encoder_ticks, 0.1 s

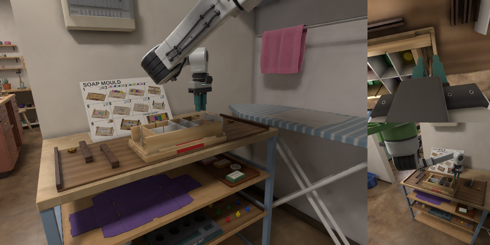R joints -31 55 77 86 -54 -98 -49, 806 -142 967, 0 0 -100, 1 -100 0, 19. Torso joints 569. Base. Camera 25 407 1162, 83 -49 -26, -52 -86 -5
1698,2679,2928,3029,1431,928,1489,19,569,0,0,2048

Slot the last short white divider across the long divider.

1830,2690,2881,2892,1447,973,1494,19,569,0,0,2048
